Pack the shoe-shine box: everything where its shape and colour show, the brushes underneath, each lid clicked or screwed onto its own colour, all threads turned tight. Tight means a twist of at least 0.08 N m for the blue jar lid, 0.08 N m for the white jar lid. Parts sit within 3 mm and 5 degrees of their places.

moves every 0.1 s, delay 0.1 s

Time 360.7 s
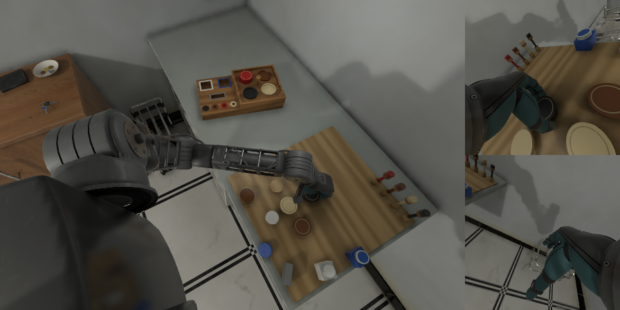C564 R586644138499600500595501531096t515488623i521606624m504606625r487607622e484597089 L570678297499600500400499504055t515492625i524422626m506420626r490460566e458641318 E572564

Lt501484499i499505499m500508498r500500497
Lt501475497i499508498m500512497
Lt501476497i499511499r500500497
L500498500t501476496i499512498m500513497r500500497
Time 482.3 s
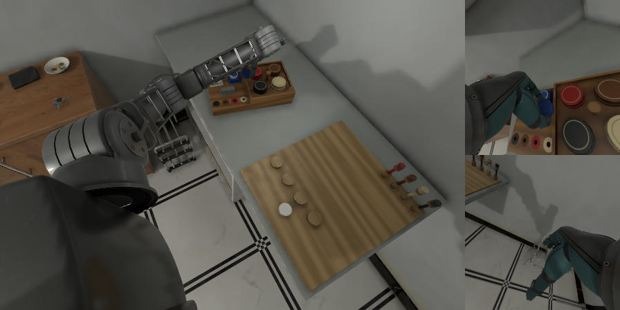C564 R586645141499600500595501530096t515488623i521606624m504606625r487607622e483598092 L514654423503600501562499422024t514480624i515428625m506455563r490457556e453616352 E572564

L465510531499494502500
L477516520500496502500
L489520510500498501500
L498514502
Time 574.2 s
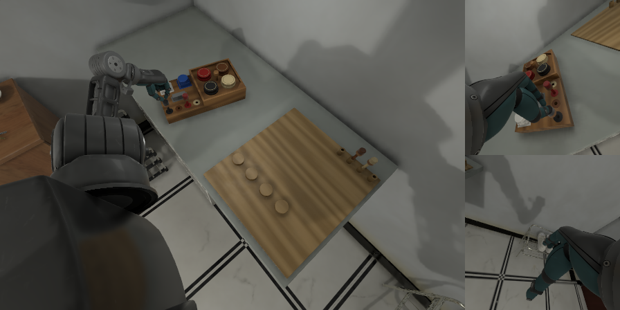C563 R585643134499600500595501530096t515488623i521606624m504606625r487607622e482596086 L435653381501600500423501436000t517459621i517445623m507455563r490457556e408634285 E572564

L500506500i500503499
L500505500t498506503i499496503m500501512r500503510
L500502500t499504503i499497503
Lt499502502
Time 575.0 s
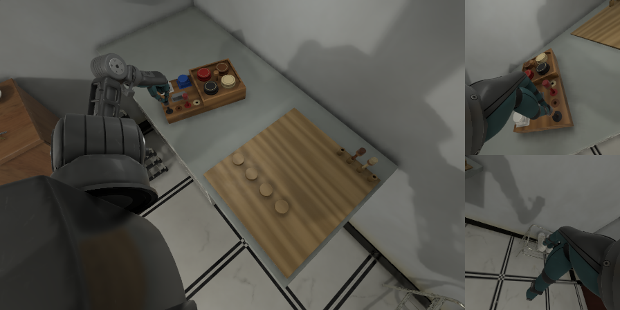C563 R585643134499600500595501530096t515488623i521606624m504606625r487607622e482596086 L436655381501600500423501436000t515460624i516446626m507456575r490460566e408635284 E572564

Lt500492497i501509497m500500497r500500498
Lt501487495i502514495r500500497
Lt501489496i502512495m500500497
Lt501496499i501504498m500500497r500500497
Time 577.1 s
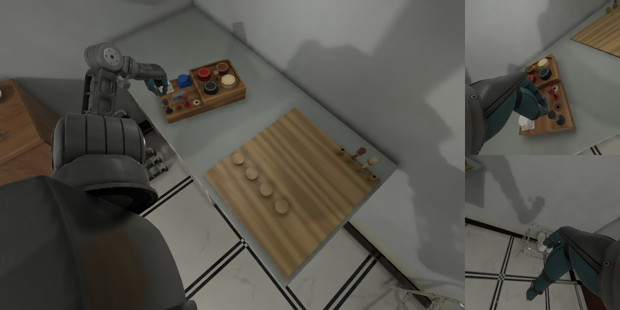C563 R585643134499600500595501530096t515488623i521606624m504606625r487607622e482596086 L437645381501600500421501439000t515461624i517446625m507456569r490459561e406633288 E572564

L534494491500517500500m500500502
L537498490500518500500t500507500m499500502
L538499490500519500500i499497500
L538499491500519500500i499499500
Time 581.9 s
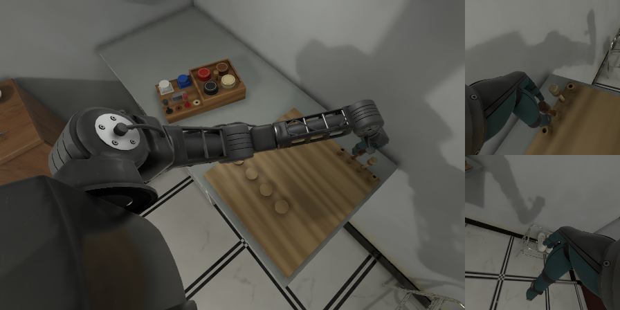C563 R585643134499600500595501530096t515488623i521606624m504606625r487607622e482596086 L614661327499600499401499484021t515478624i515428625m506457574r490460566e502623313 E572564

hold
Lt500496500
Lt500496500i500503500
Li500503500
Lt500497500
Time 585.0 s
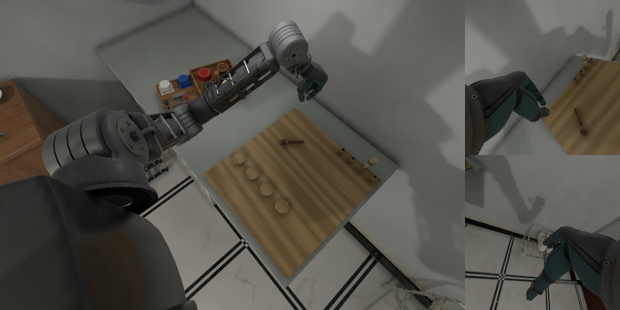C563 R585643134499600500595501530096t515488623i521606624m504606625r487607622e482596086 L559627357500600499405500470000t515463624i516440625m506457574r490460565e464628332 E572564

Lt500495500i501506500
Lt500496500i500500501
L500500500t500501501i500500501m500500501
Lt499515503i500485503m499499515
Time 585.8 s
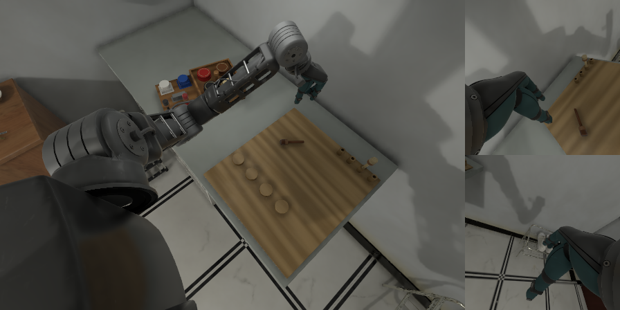C563 R585643134499600500595501530096t515488623i521606624m504606625r487607622e482596086 L559627357500600499405500470041t515485628i518418629m505441612r490460566e463628332 E572564

Lt500513497i504488497m501481501
Lm500493499
Lt500498500i501502500m500501499
L499502499500497499500t500488501i500512501m500511500
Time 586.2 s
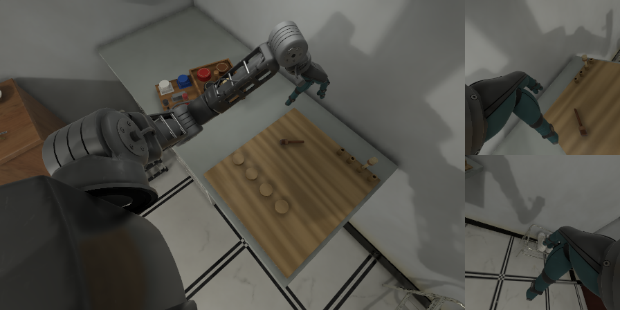C563 R585643134499600500595501530096t515488623i521606624m504606625r487607622e482596086 L559627357500600499405499470096t515511623i523395625m506396626r490460566e463628332 E572564

L498504498500492499500t500485501
L497508496500488498500t500487500i500508499m500512500
L497510495500485497500t500489500i500507499m500512500
L497511495500483497500t500488500i500510500m500512500
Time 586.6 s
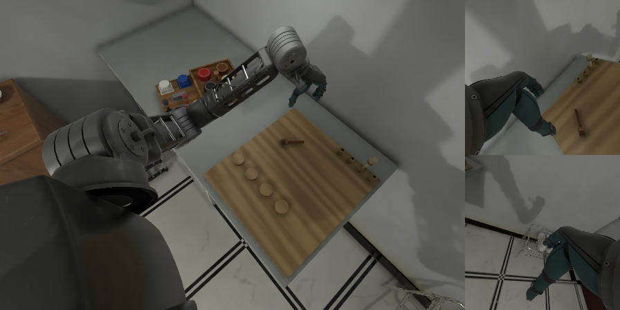C563 R585643134499600500595501530096t515488623i521606624m504606625r487607622e482596086 L558628356502600499408501461074t515497625i523408626m506407625r490460566e462630330 E572564

L497511495499482497500t500486500i500512500m500512500
L496511496499482497500i500511500m500511500
L496511495499482497500t500498500i500510500m500505500
L496511495499482497500t500498500i500505500m500504500
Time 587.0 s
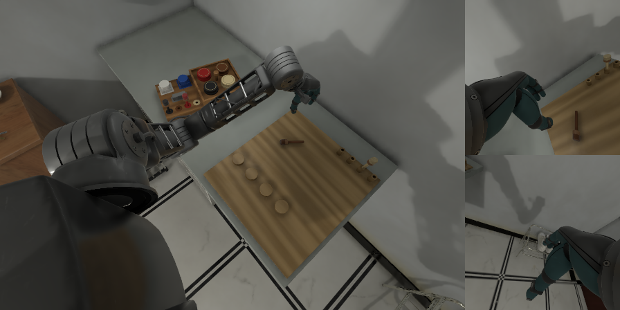C563 R585643134499600500595501530096t515488623i521606624m504606625r487607622e482596086 L557633354507600499422505438046t515482625i523420626m506422625r490460566e460635324 E572564

L496512495499483498500i500501500
L496512495499483498500t500501500i500501500
L497511495499482497500t500498499i500503499m500502499
L497511494498482497500t500499500i500501500m500501500
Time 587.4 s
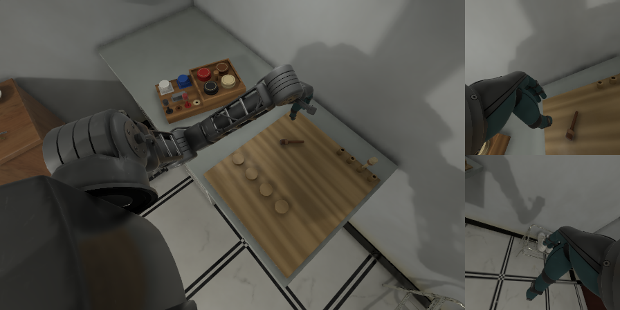C563 R585643134499600500595501530096t515488623i521606624m504606625r487607622e482596086 L555638352511599500440506420041t515481625i523425626m506426625r490460566e459639317 E572564

L496511495498482497500
L496512495498482497500
L497512495498483497500
L497512495497483497500
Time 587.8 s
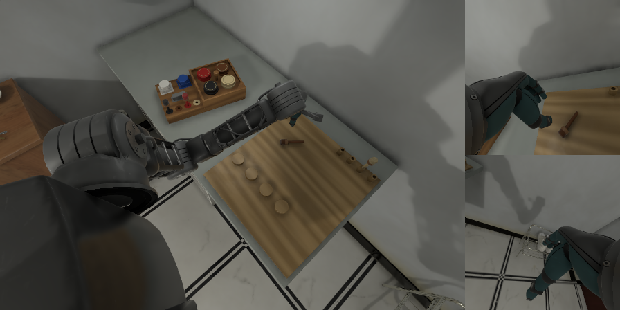C563 R585643134499600500595501530096t515488623i521606624m504606625r487607622e482596086 L554643349516599501467506406039t515480625i523426626m506427625r490460566e460643307 E572564

L496512495497482497500
L496515495497482497500
L496520494497483497500e499503490
L497530495497486498500e491501499
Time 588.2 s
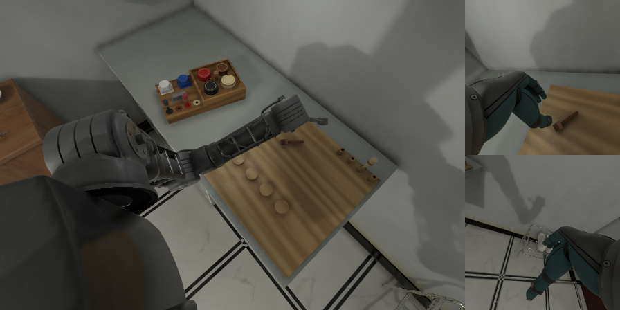C563 R585643134499600500595501530096t515488623i521606624m504606625r487607622e482596086 L552648348520598501490503401039t515480625i523426626m506427625r490460566e462645301 E572564

L498539498498490498500e487502498
L499538499499495499500
L499530499
L500517500
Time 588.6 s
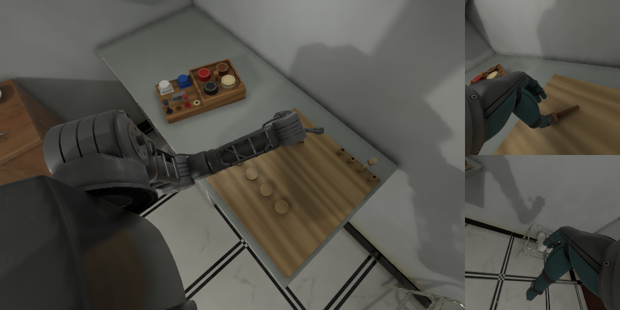C563 R585643134499600500595501530096t515488623i521606624m504606625r487607622e482596085 L552663346523597501506500400039t515480625i523426626m506427625r490460566e458646299 E572564

L500507501
hold
hold
L501508499500499499500t500498500i500502500m500502500
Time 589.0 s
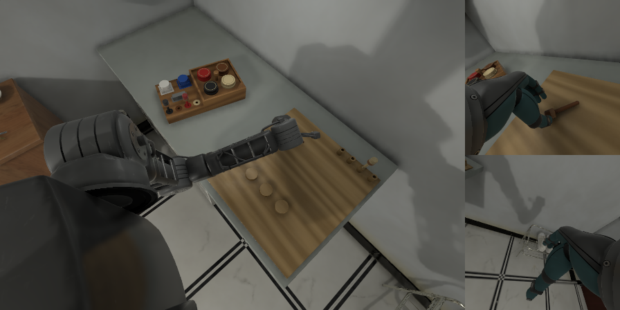C563 R585643134499600500595501530096t515488623i521606624m504606625r487607622e482596086 L552667346523597502506500400039t515480625i523426626m506427625r490460566e457646298 E572564

L502517500t500496499
L502520500t500499500i500501500m500501500e496499504
L501517500i500501500e495498507
L500515501t500501500e496499503
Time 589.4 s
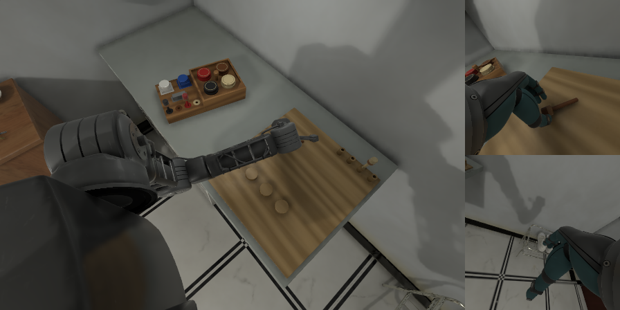C563 R585643134499600500595501530096t515488623i521606624m504606625r487607622e482596086 L552673346523597502507500400035t515478624i523427626m506428625r490460566e456646298 E572564

L500513500e498500499
L500508499
hold
hold
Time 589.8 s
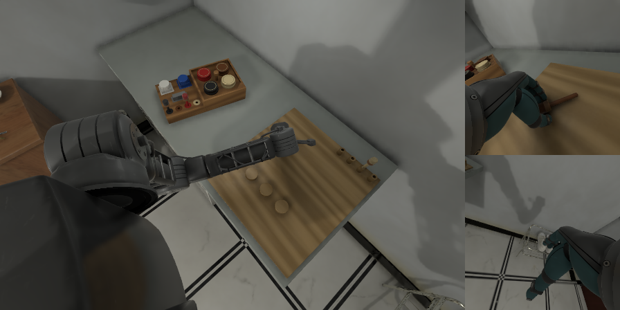C563 R585643134499600500595501530096t515488623i521606624m504606625r487607622e482596086 L552678346524597502507500400036t515478624i523428626m506428625r490460566e454646299 E572564

hold
Lt500496500i500506500m500505500
hold
Lt500496500i500506500m500505500
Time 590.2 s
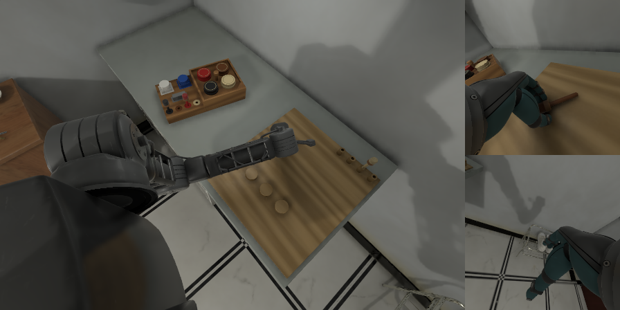C563 R585643134499600500595501530096t515488623i521606624m504606625r487607622e482596086 L552678346524597502507500400032t515477624i523431626m506430625r490460566e454646299 E572564

Lt500496500i500506500m500505500
Li500506500m500505500
Lt500497500i500506500m500505500
Lt500501500i500501499m500505499
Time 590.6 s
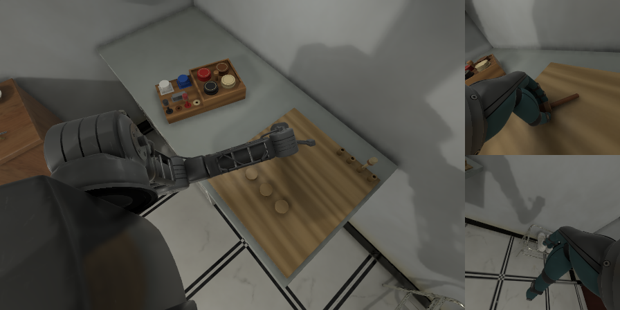C563 R585643134499600500595501530096t515488623i521606624m504606625r487607622e482596086 L552678346524597502507500400022t515473624i524437626m506436625r490460566e454646299 E572564

Li500500499m500505500
Lt500498500i500503500m500501500
Lt500492498i500505499m500501499r500500499
Lt501487497i499507498m500502498r500500497
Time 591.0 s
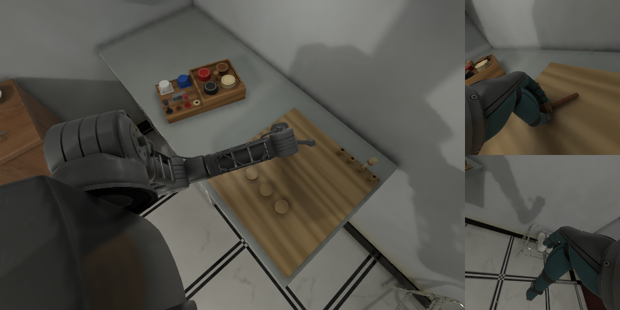C563 R585643134499600500595501530096t515488623i521606624m504606625r487607622e482596086 L552678346524597502507500400020t515474624i524439626m506439626r490460566e454646299 E572564

Lm500503498
Lm500504498r500500497
Li499507499m500504499r500500497
hold
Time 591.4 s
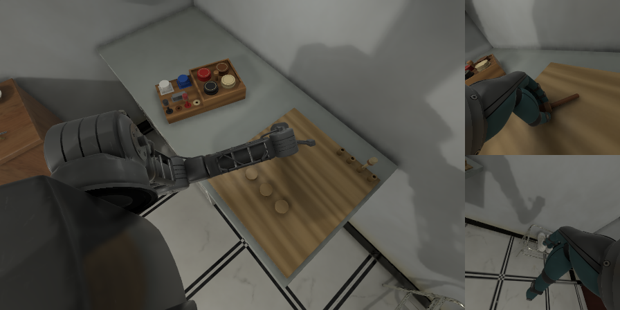C563 R585643134499600500595501530096t515488623i521606624m504606625r487607622e482596086 L552678346524597502507500400019t515473624i524439625m506439625r490460563e454646299 E572564

Li499507498r500500497
hold
L500498500r500499497
L500488500
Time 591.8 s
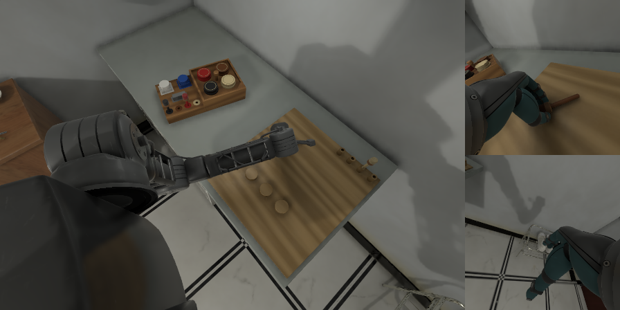C563 R585643134499600500595501530096t515488623i521606624m504606625r487607622e482596086 L552678346524597502507500400019t515473624i524439626m506439625r490460559e454646299 E572564

L500476500
L501464501r500499498
L500456501
L500452500e514496511
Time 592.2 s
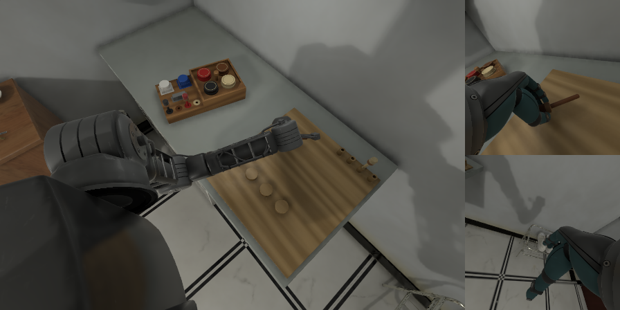C563 R585643134499600500595501530096t515488623i521606624m504606625r487607622e482596086 L552667346524597502507500400019t515473624i524439626m506439625r490458557e456646300 E572564

L500451500r500499499e517495513
L500451500e520494512
L500451500e522493512
L500454500e523492513
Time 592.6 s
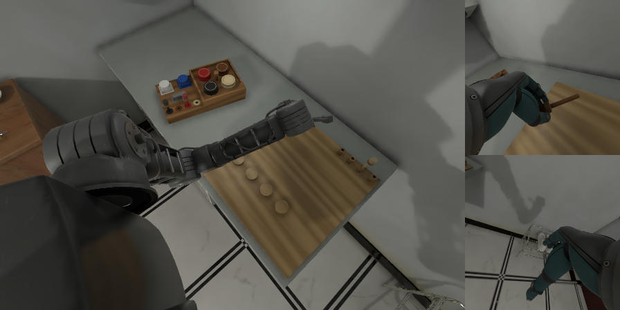C563 R585643134499600500595501530096t515488623i521606624m504606625r487607622e482596086 L552646346524597502507500400019t515473624i524439626m506439625r490457556e463644304 E572564

L500458500e523491512
L500467500e519492510
L500476500e514493507
L500488500e508496504
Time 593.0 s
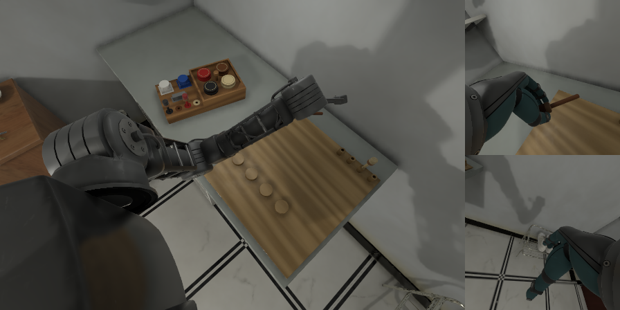C563 R585643134499600500595501530096t515488623i521606624m504606625r487607622e482596086 L552629346524597502507500400019t515473624i524439626m506440625r490457555e472641309 E572564

hold
hold
Lt503489498
B499500500
B491497500
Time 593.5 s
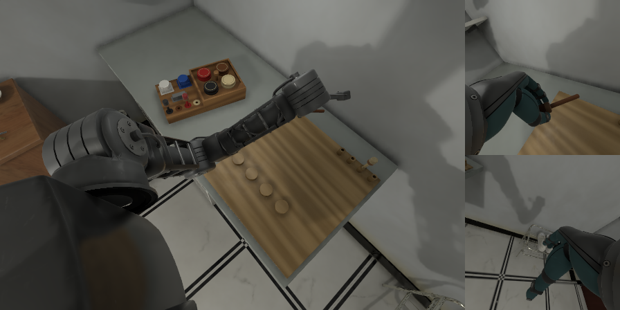C563 R585643134499600500595501530096t515488623i521606624m504606625r487607622e482596086 L552627346524597502507500400019t515473624i524439626m506440625r490457555e474640310 E572564

B478491500
B469487500
B468488500
B479492500
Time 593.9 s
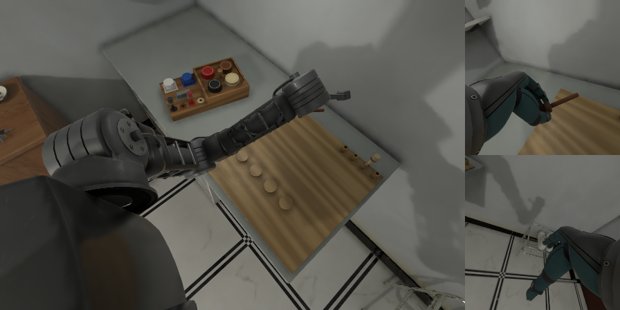C564 R584643138499600500595501531096t515488623i521606624m504606625r487607622e481596089 L549627351523597502508500400019t516473624i524439626m506440625r490457555e471639313 E572564

hold
hold
hold
L499500500
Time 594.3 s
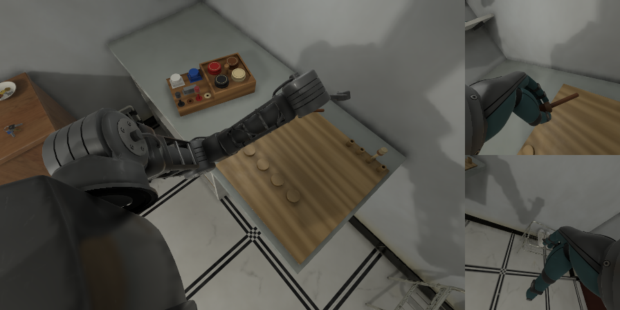C564 R586642139499600500595501530096t515488623i521606624m504606625r487607622e483595090 L552626351524597502507500400019t516473624i524439626m506440625r490457555e473639314 E572564

hold
hold
Lt501490498i499508498m500502499
hold
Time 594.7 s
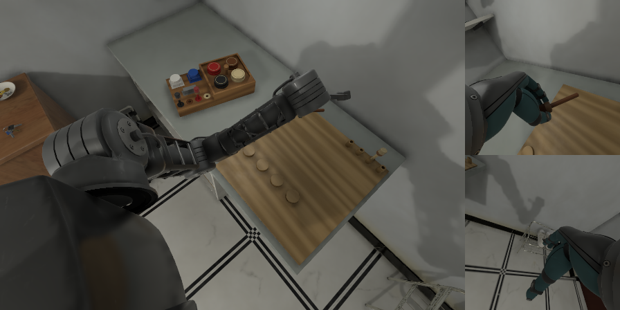C564 R586644142499600500595501530096t515488623i521606624m504606625r487607622e483597094 L553628355524597502507500400019t516473624i524439626m506440625r490457555e475641318 E572564

hold
hold
L500486500e518502481
L498475503500500501500e535501465
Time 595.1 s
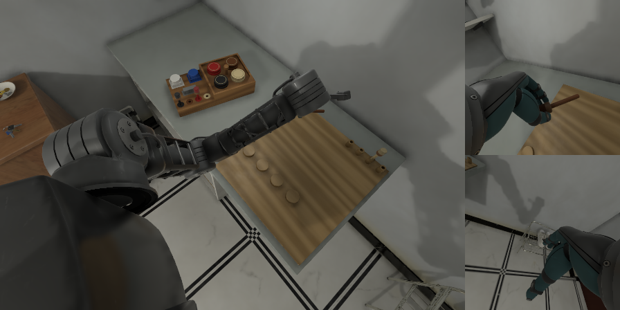C564 R586644142499600500595501530096t515488623i521606624m504606625r487607622e483597094 L553628355524597502507500400019t515473625i524440626m506440625r490457555e475641318 E572564

L490481513499503506500e533497470
L479494526498506513500e522495485
L472501536498507516500e515494497
L471503537497507517500e512493504
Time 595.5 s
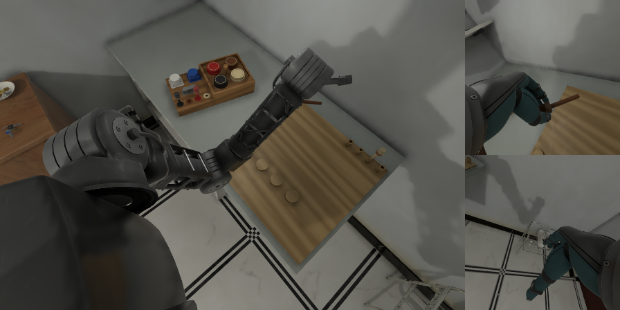C564 R586644142499600500595501530096t515488623i521606624m504606625r487607622e482597094 L548621361515599499502499400019t515473625i524440626m506439625r490457555e487640307 E572564

L470504536497507517500e510493507
L468504534497507518500e508493510
L466504533497505518500e506493512
L465504532497504518500e503494513
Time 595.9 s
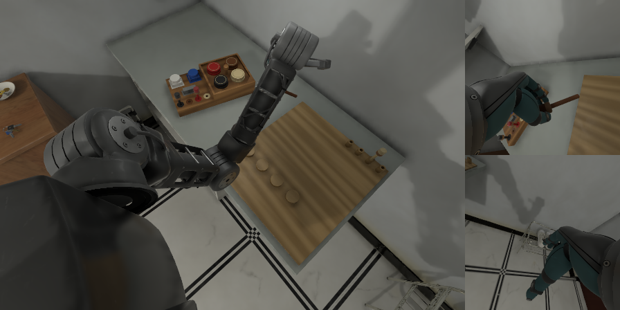C564 R586644142499600500595501530096t515488623i521606624m504606625r487607622e482597094 L534623376489599494493493400019t515473625i524440626m506439625r490457555e491637310 E572564

L464505529497503518500e499495514
L463505526497502519500e495496516
L461504524497500519500e491498516
L460505523498499519500e486500516
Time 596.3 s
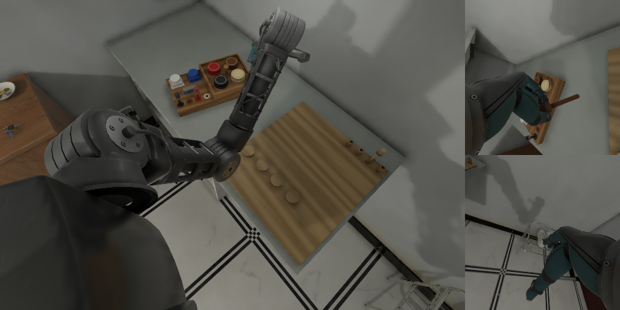C564 R586644142499600500595501530096t515488623i521606624m504606625r487607622e482597094 L518624388463592490492486401019t515473625i524440626m506439625r490457555e491634316 E572564

L459506520498498519500e488502510
L459506518499497518500e491503504
L459505515500497518500e493504499
L458505513501496519500e488506499
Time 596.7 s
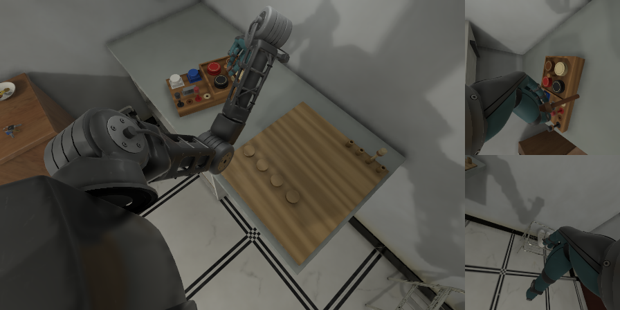C564 R586644142499600500595501530096t515488623i521606624m504606625r487607622e483597094 L499626397440578486499481402019t515473625i524440626m506439625r490457555e487635320 E572564

L458506510502496519500e488507496
L457506509503496518500e482509496
L458507506504496517500
L457510504505495518500
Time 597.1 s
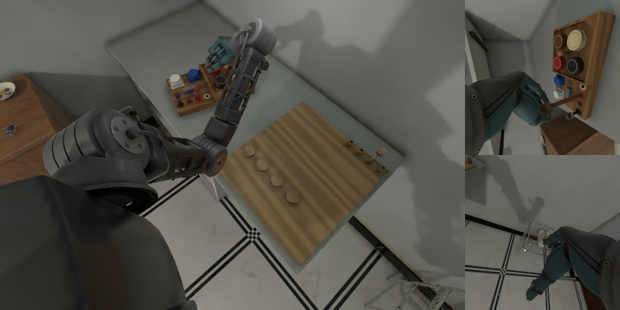C564 R586644142499600500595501530096t515488623i521606624m504606625r487607622e483597094 L481628402422560483510485402019t515473625i524440626m506439625r490457555e481638319 E572564

L458519503505495517500t502489497i498508497
L461529503505496516500
L471538502504497512500
L481542501503498508500
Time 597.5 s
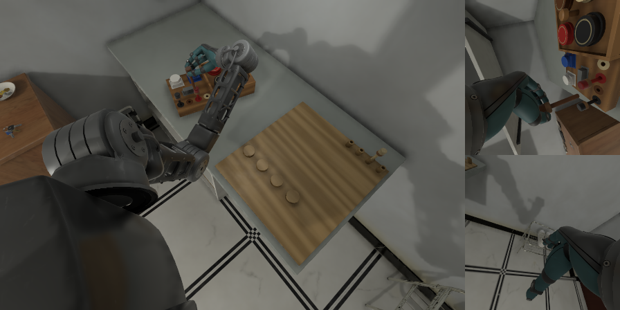C564 R586644142499600500595501530096t515488623i521606624m504606625r487607622e483597094 L462635404410540481519496402019t515473624i524440626m506440625r490457555e467643317 E572564

L491537500
L497528500500500501500e490502498
L500514500e492500502
L500504501
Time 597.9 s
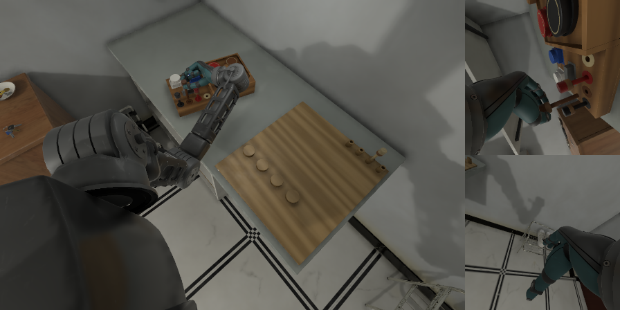C564 R586644142499600500595501530096t515488623i521606624m504606625r487607622e483597094 L457650404408533480521500402019t515473624i524440626m506440625r490457555e461645313 E572564

hold
hold
Lm500501500
L500501500499500498500
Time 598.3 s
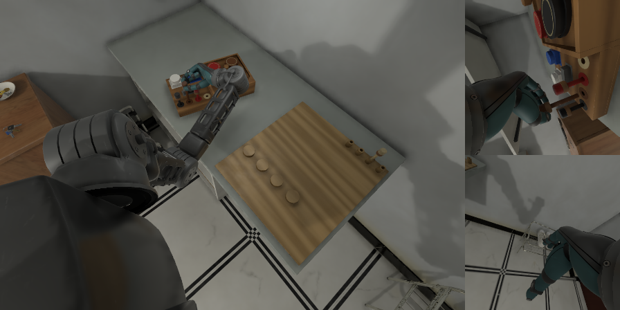C564 R586644142499600500595501530096t515488623i521606624m504606625r487607622e482597094 L457651404408534480521500402019t515473624i524440626m506440625r490457555e460645314 E572564

L500503501498500496500
L500504501498500496500
L500505500499500497500
L501505500
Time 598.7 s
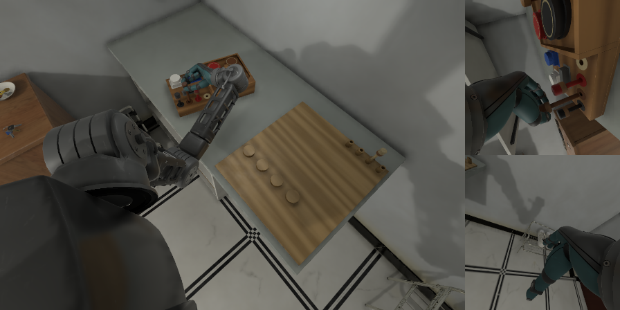C564 R586644142499600500595501530096t515488623i521606624m504606625r487607622e483597094 L457652404409537479521497402019t515473624i524439626m506439626r490457555e461645314 E572564

L500505500
L500505500
L500505500
L500507499
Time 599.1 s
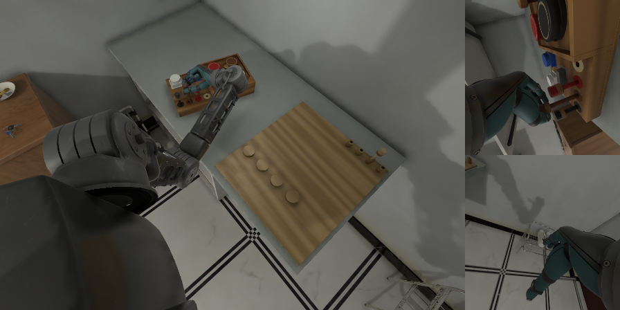C564 R586644142499600500595501530096t515488623i521606624m504606625r487607622e483597094 L457654404410538479521497402019t515473624i524439626m506439626r490457555e461645313 E572564

L500500499
hold
hold
hold
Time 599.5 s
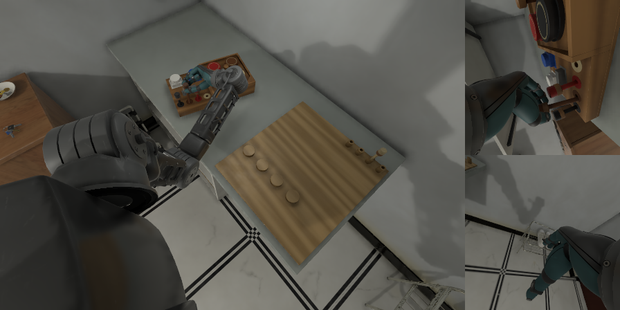C564 R586644142499600500595501530096t515488623i521606624m504606625r487607622e482597094 L457655404410538479521496402019t515473624i524440626m506439626r490457555e461645313 E572564

hold
hold
L500496500
L500493500
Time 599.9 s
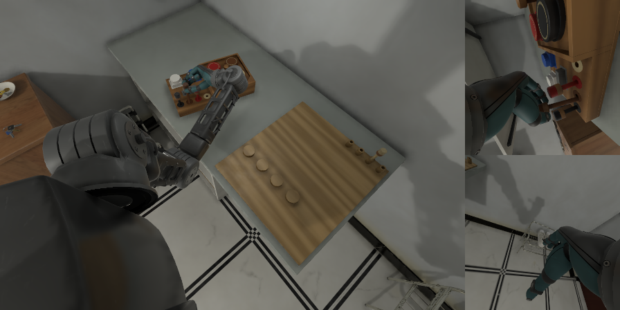C564 R586644142499600500595501530096t515488623i521606624m504606625r487607622e482597094 L457654404410538479521496402019t515473624i524440626m506439626r490457555e461645313 E572564

hold
L501498500
hold
L500500500
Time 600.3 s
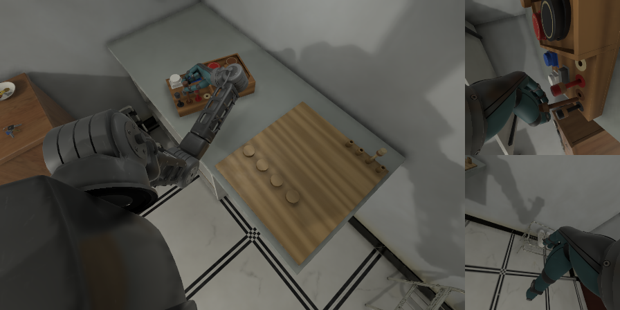C564 R586644142499600500595501530096t515488623i521606624m504606625r487607622e483597094 L457652404410538479521496402019t515473624i524440626m506439626r490457555e461645313 E572564

hold
L498501499503500499500t504489498m500503499
L497502499507500497500
L497503499507500497500
L497504499505500498500
